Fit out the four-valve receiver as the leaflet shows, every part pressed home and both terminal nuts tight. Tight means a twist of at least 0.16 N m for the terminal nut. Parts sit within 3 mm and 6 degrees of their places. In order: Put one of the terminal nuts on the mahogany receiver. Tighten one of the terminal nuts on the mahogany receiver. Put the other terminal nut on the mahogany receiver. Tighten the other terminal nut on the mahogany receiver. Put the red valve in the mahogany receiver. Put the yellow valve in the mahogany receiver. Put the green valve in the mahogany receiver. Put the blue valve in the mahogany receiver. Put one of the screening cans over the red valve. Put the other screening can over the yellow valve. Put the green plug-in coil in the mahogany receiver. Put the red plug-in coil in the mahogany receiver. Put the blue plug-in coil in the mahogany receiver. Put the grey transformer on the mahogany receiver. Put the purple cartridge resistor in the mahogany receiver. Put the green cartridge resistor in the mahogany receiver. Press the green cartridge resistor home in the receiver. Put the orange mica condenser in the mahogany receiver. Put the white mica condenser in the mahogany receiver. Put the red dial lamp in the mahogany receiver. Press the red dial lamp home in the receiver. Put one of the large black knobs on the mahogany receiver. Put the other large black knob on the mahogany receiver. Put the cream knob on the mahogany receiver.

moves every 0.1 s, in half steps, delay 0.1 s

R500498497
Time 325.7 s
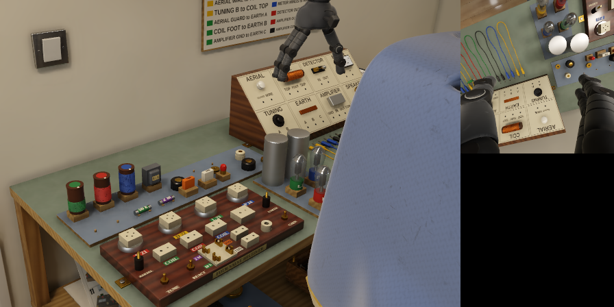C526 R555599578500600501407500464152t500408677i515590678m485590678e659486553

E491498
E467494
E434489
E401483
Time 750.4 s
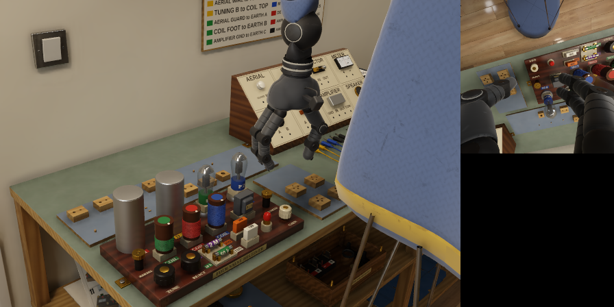C526 R532619494499600499410499457079t500448676i515550678m485550678e586503581

R468424479501468498500e461370472
R470434480501472498500e468380470
R473448482501478498500e481420479
R485470490500488500500e499466492
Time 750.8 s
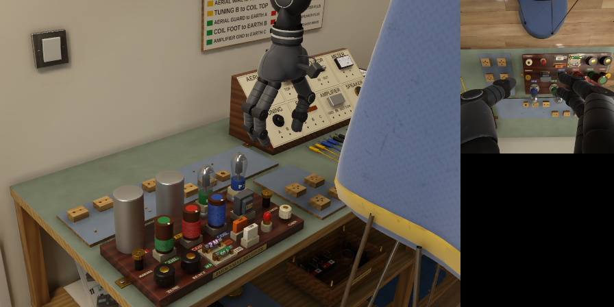C526 R526603490500600500422500437079t500448676i515550678m485550678e576478575

hold
hold
hold
hold
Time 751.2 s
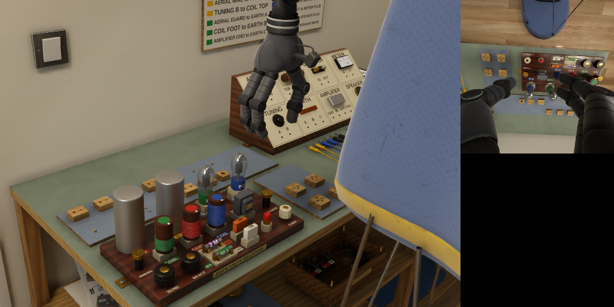C526 R524599490500600500426500433079t500448676i515550678m485550678e575473574

hold
hold
hold
R500498497
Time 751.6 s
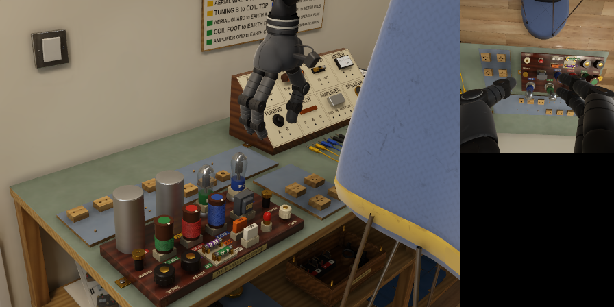C526 R524599489500600500426500433079t500448676i515550678m485550678e575473574

hold
hold
hold
hold
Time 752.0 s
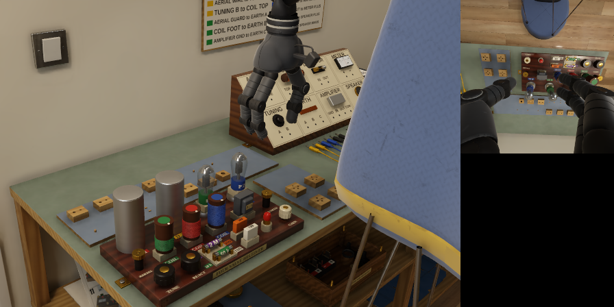C526 R524599489500600500426500433079t500448676i515550678m485550678e575473574

hold
hold
hold
hold
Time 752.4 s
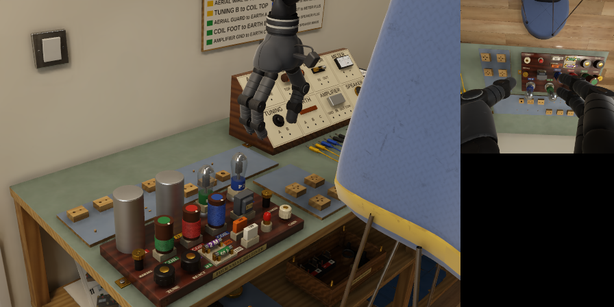C526 R524599489500600500426500433079t500448676i515550678m485550678e575473574

done
